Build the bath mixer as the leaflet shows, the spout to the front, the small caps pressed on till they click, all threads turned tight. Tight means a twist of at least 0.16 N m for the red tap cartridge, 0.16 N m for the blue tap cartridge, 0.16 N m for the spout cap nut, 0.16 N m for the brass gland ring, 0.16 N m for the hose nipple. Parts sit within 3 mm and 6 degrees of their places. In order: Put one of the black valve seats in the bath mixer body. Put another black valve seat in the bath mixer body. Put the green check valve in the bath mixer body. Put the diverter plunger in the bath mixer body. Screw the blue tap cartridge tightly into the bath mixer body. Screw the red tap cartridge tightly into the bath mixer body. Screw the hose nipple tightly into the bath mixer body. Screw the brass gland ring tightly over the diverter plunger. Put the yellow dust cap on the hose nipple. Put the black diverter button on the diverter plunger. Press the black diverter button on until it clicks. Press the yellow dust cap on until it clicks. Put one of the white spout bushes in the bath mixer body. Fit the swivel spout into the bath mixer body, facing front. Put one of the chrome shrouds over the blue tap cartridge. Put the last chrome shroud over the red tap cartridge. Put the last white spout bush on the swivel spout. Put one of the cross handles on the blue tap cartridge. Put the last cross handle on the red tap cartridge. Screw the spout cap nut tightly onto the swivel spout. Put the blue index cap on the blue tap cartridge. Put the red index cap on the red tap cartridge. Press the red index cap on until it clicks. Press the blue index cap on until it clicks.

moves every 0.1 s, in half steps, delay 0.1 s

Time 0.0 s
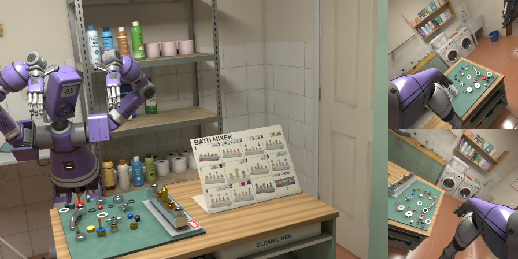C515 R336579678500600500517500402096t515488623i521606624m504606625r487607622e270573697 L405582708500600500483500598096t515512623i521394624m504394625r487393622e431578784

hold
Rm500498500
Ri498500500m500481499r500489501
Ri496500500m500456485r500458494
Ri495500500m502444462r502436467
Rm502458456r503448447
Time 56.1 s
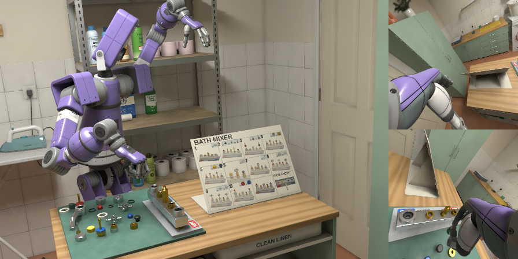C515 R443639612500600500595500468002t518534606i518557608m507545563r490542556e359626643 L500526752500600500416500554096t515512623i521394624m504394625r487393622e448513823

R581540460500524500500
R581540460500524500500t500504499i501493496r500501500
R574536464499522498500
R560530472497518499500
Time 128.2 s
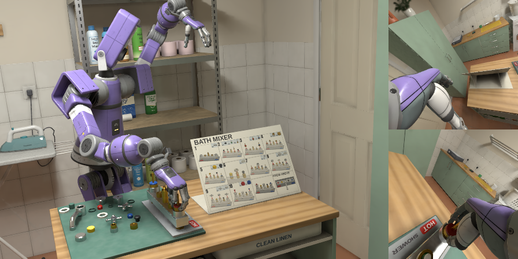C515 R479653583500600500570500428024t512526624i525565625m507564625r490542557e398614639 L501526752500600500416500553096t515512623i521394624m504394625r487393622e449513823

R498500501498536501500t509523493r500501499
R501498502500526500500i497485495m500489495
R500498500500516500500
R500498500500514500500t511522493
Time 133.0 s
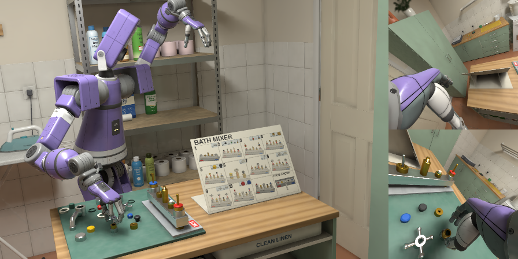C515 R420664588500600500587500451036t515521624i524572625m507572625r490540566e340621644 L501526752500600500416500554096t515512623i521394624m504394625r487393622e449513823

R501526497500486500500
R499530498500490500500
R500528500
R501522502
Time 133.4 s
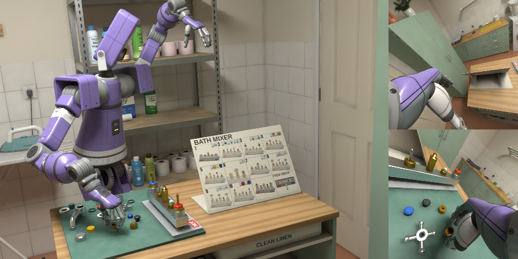C515 R420670587500600500591500458036t515521624i524572625m507572625r490540566e341622644 L501526752500600500416500554096t515512623i521394624m504394625r487393622e449513823

R500512500t500502500i500497500m500497500
Rt500504500i500495500m500495500
R500502500502498499500i500495500
R500502500t500503500i500495500m500495500
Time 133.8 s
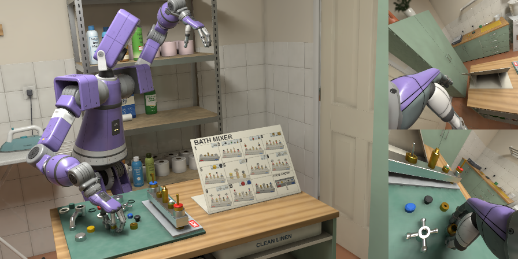C515 R420673587500600500591500459032t515523624i524570626m507570625r490540566e342623645 L501526752500600500416500554096t515512623i521394624m504394625r487393622e449513823

R500500500500500500500t500503500i500495500m500495500
R500500500t500503500i500495500m500495500
Rt500503500i500494500m500495500
Rt500501500i500498500m500499500
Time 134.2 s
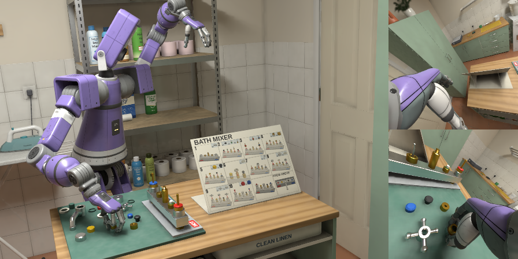C515 R420673588500600500591500459024t515526624i524564626m507564625r490540566e342623644 L501526752500600500416500554096t515512623i521394624m504394625r487393622e449513823

Rt501506499i499498499m500498499r500500499
Rt501511497i499497498m499497498r500500497
Rt501512497i499495498m499496498
R500500500500502500500t501512497i499493498m500495498r500500497
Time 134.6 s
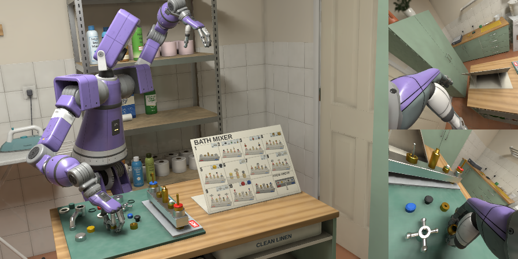C515 R420673588500600500591500459022t515526624i524563625m506563625r490540565e342623644 L501526752500600500416500554096t515512623i521394624m504394625r487393622e449513823

Rr500500497
hold
Rr500500497
hold
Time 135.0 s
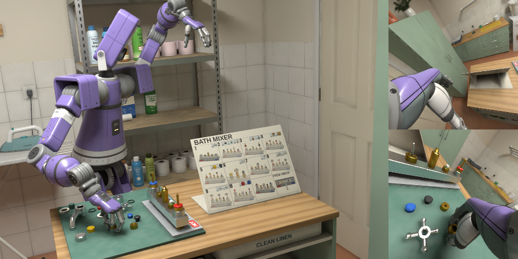C515 R420673588500600500591500458021t515527624i524563625m507563625r490541561e342623645 L501526752500600500416500554096t515512623i521394624m504394625r487393622e449513823

R500494500500498500500r500501497
R503488501
R515480502500492500500
R529476505500486500500r500501498
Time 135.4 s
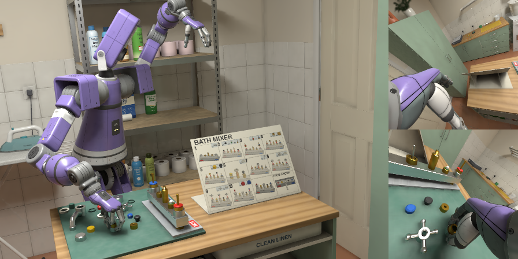C515 R420671588500600500592500460021t515527624i524563625m507563625r490541558e342622644 L501526752500600500416500554096t515512623i521394624m504394625r487393622e449513823

R544470510500478500500
R555470513500474500500
R562468513500470500500
R568468515500468500500
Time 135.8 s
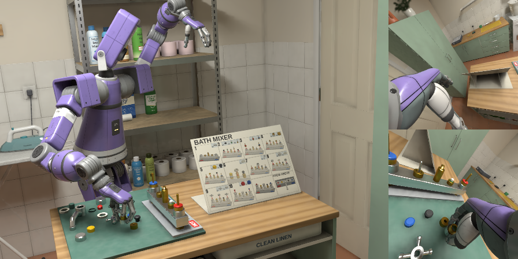C515 R431665590500600500597500476021t515527624i524563625m507563625r490542556e348620640 L501526752500600500416500553096t515512623i521394624m504394625r487393622e449513823

R570468515499466498500
R569470516500466500500
R568470515500468500500
R568468515500468500500
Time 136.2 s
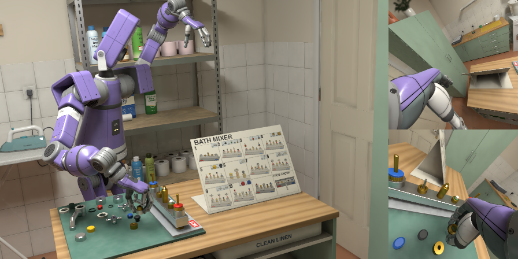C515 R446658593500600500600500502021t515527624i524563625m507563625r490542556e362618635 L501526752500600500416500553096t515512623i521394624m504394625r487393622e449513823

R568468515500466500500
R568470515500468500500
R566472516500468500500
R559476513499472498500
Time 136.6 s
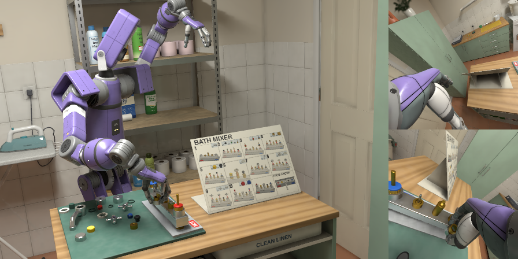C515 R461652596500600500596500527021t515527624i524563625m507563625r490542556e380613632 L501526752500600500416500553096t515512623i521394624m504394625r487393622e449513823

R548484510499478498500
R536494508500484500500
R519500505500490500500
R508504502
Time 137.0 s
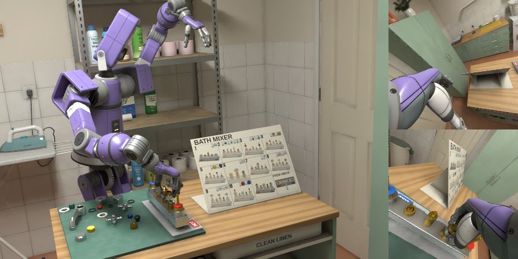C515 R471649598500600500591500542021t515527624i524563625m507563625r490542556e394606632 L501526752500600500416500553096t515512623i521394624m504394625r487393622e449513823

R503506501500498500500
hold
hold
hold
hold
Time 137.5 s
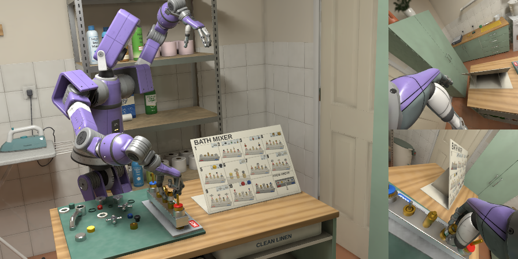C515 R471650599500600500590500543021t515527624i524563625m507563625r490542556e396606633 L501526752500600500416500554096t515512623i521394624m504394625r487393622e449513823

R502504499
R503506501
R504510502
R501514502
R500512500
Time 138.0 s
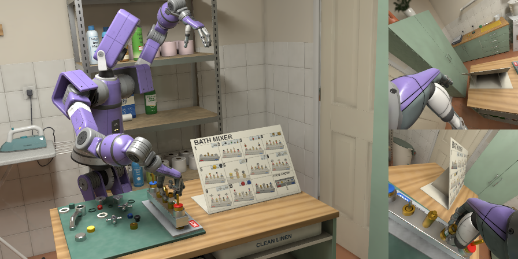C515 R472651599500600500590500543021t515527624i524563625m507563625r490542556e397606633 L501526752500600500416500554096t515512623i521394624m504394625r487393622e449513823

R500508500
hold
R500502500
hold
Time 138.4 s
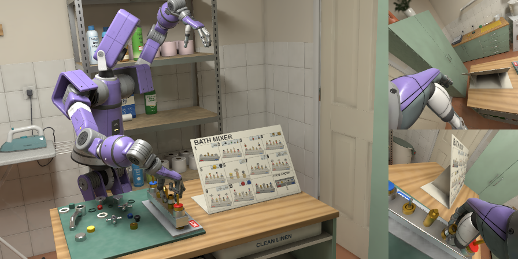C515 R472653599500600500590500543021t515527624i524563625m507563625r490542556e397606633 L501526752500600500416500554096t515512623i521394624m504394625r487393622e449513823

hold
R500502500500528500500
R500502500500556500500
R500502500500572500500
R500502500500574500500
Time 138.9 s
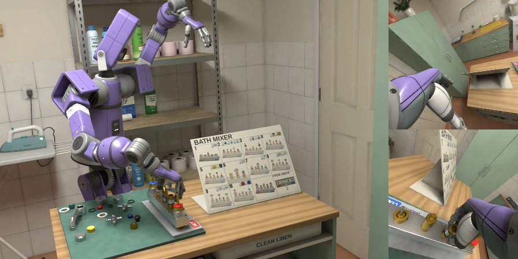C515 R472653599500600500598500518021t514527624i524563625m507563625r490542556e391611634 L501526752500600500416500554096t515512623i521394624m504394625r487393622e449513823

R500498500501554497500
R500496500501528497500
R500494500500512500500
hold
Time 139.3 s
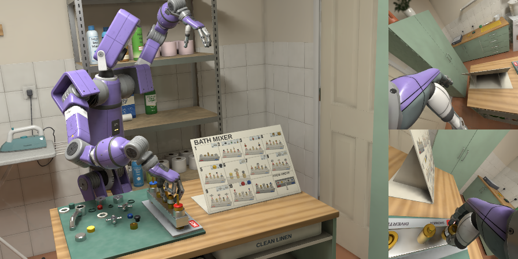C515 R472653599500600500599500484021t514527624i524563625m507563625r490542556e384617636 L501526752500600500416500554096t515512623i521394624m504394625r487393622e449513823

hold
hold
Rt504511498i499494499m499494498r500501500
hold
hold
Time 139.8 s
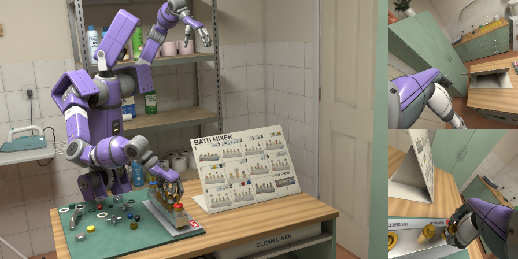C515 R472653599500600500599500484021t514527624i524563626m506563625r490543556e384617636 L501526752500600500416500554096t515512623i521394624m504394625r487393622e449513823

hold
R501498502t502509498i499495499m500496499
R501500502t500503499i500498499m500499499
Rt500499500i500501500m500501500
R501502502t500499500i500502500m500502500
R512506504t500499500i500502500m500502500
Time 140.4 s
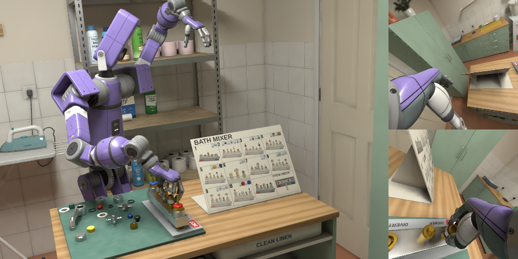C515 R472652599500600500599500484023t514525624i524563626m506564625r490543556e384617636 L501526752500600500416500554096t515512623i521394624m504394625r487393622e449513823

R522508510t501498500i500503500m500503500
R529506524t501498500i500504500m500504500
R526504538t502502499
R484502536t502505499
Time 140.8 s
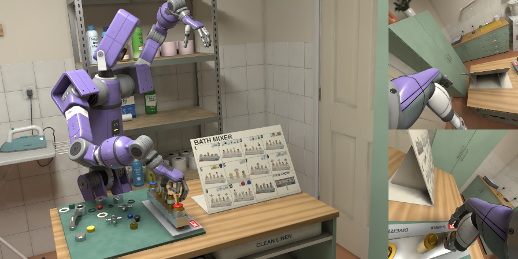C515 R476653602500600500599500484035t514517625i524567626m506567625r490543556e387617637 L501526752500600500416500554096t515512623i521394624m504394625r487393622e449513823

R439502519t501503500i500503500m500502500r500499502
R448500488t500503500r500498506
R482500459i500501499r500497506
R498502443501500502500r500499505
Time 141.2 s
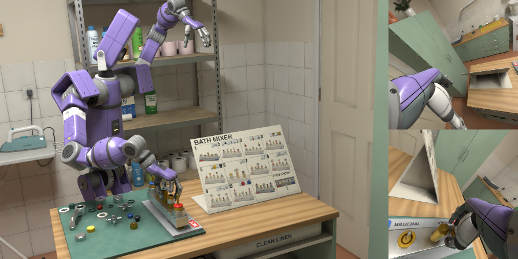C515 R469653604501600500599499484034t515523624i524570626m507574626r490541560e379620637 L500526752500600500415500553096t515512623i521394624m504394625r487393622e449513823

R498504443m499493498
R521502461m499492498r500500501
R545500482m500498499
R537500515r500500501
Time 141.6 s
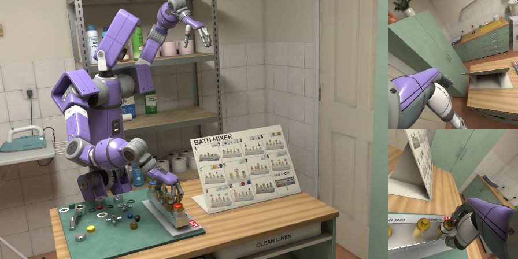C515 R472654595500600501599500484031t515524624i524571625m506568625r490541563e385616635 L501526752500600500416500554096t515512623i521394624m504394625r487393622e449513823

R514500538m500501500r500500502
R514502550m500501501
R518500552t509507500
R483498541t509512499
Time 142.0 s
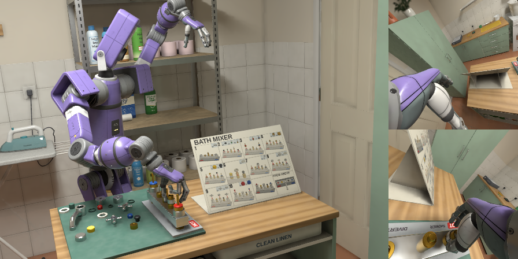C515 R476654602500600500599500484039t511516625i524570625m506569625r490540564e387617637 L501526752500600500416500554096t515512623i521394624m504394625r487393622e449513823

R442502520
R449502487t500501500r500500501
R483500461t499498501
R497500445t498498501
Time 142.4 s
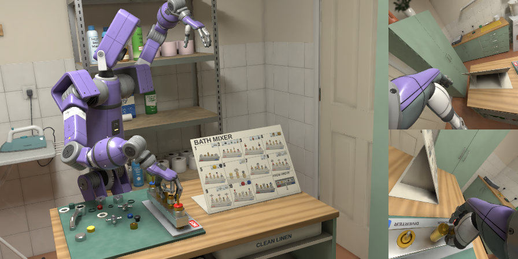C515 R469654604501600500599500485031t517526624i524570625m507574627r490540565e379620637 L501526752500600500415500553096t515512623i521394624m504394625r487393622e449513823

R498502443m499493498
R520502460m499492497
R545502482i499495500m500498499
R538500516
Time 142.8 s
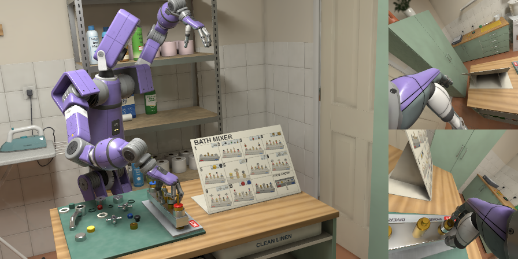C515 R472654595500600501599500484030t515524625i524571625m506568625r490540565e385616635 L501526752500600500416500554096t515512623i521394624m504394625r487393622e449513823

R517498539i500499500m500501501
R516500549
R518500552t508508499
R483500541t509512499i500501500
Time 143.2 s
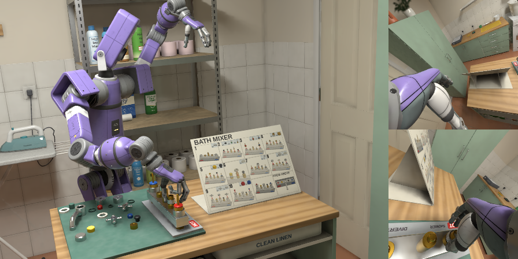C515 R476654602500600500599500484039t511515625i524569625m506569625r490540565e387617637 L501526752500600500416500554096t515512623i521394624m504394625r487393622e449513823

R442502520t504507499
R449500487t500501500r500500501
R485500460t499498500
R496500444t498498500
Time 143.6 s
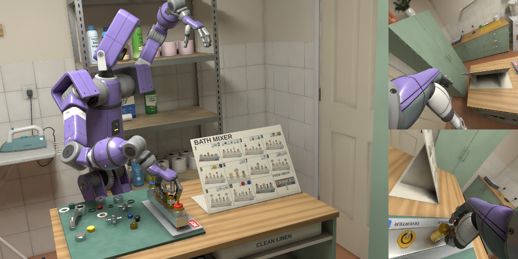C515 R469654604501600501599500485031t517526624i524570625m507573626r490540566e379620637 L501526752500600500415500553096t515512623i521394624m504394625r487393622e449513823

R498502443
R521502461m499492498
R545500482i499495499m500497499
R537500515m500500499
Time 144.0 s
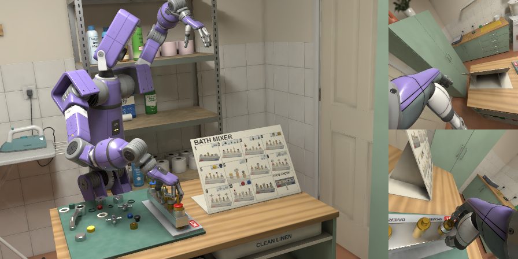C515 R472654595500600501599500484031t515524624i524571625m506569625r490540566e385616635 L501526752500600500416500554096t515512623i521394624m504394625r487393622e449513823

R516500537i500499500m500501500
R516502549t503504500
R518500552t508508500
R482498539t509512499
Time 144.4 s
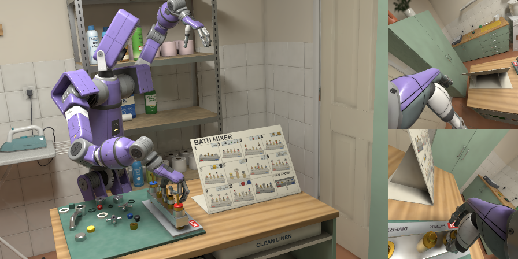C515 R476654602500600500599500484039t511516625i524569625m506569625r490540566e388617637 L501526752500600500416500554096t515512623i521394624m504394625r487393622e449513823

R441500518t504508499
R449500487t500501500
R483500461
R496502444t498498500
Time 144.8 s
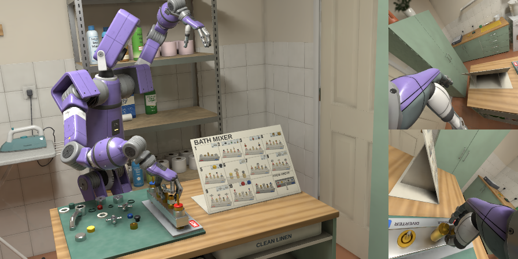C515 R469654604501600501599500485031t517526624i524569625m507574626r490540566e379620637 L501526752500600500415500553096t515512623i521394624m504394625r487393622e449513823

R498504443
R521502459t499499500i499499500m499492498
R544500480i498495499m500497499
R536500516m501500500
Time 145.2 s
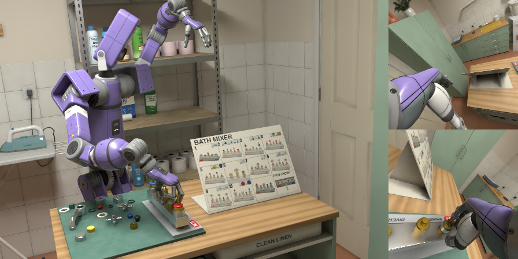C515 R472654595500600501599500484030t515524624i524570626m506569625r490540566e385616635 L501526752500600500416500554096t515512623i521394624m504394625r487393622e449513823

R519500538m500501500r500501501
R519502550m500501501r500501501
R519502554t508506500i500501500
R483498541t509512499
